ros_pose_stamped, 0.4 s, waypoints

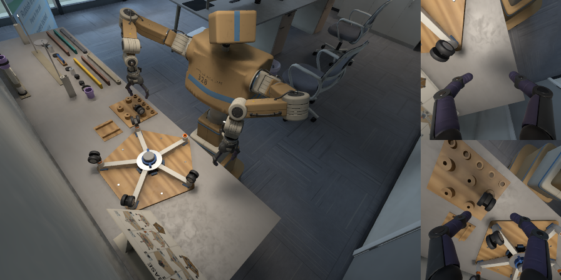R 293 -379 175, -4 1 -100, -42 91 2, 73, tips 0 -45 146, 0 45 147. L 371 283 203, 2 0 -100, -88 47 -2, 68, tips 0 42 146, 0 -42 147. Base. Camera 943 523 1067, -56 -32 -76, -59 80 9
right_pose: {position: {x: 0.2926, y: -0.3786, z: 0.1749}, orientation: {x: 0.213, y: -0.977, z: -0.009, w: 0.016}}
right_gripper: {position: 0.0731}
right_thumb: {thumb_x: 0.0000, thumb_y: -0.0450, thumb_z: 0.1463}
right_index: {index_x: 0.0000, index_y: 0.0447, index_z: 0.1469}
left_pose: {position: {x: 0.3709, y: 0.2828, z: 0.2027}, orientation: {x: -0.514, y: 0.858, z: -0.007, w: 0.008}}
left_gripper: {position: 0.0679}
left_thumb: {thumb_x: 0.0000, thumb_y: 0.0424, thumb_z: 0.1455}
left_index: {index_x: 0.0000, index_y: -0.0422, index_z: 0.1465}
base: {forward: 0.0000, left: 0.0000, turn_left: 0.000}

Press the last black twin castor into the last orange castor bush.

right_pose: {position: {x: 0.2888, y: -0.3845, z: 0.1369}, orientation: {x: -0.052, y: -0.998, z: -0.003, w: 0.022}}
right_gripper: {position: 0.0737}
right_thumb: {thumb_x: 0.0000, thumb_y: -0.0453, thumb_z: 0.1462}
right_index: {index_x: 0.0000, index_y: 0.0450, index_z: 0.1469}
left_pose: {position: {x: 0.3033, y: 0.3500, z: 0.1978}, orientation: {x: -0.342, y: 0.940, z: 0.001, w: 0.001}}
left_gripper: {position: 0.0680}
left_thumb: {thumb_x: 0.0000, thumb_y: 0.0434, thumb_z: 0.1455}
left_index: {index_x: 0.0000, index_y: -0.0424, index_z: 0.1465}
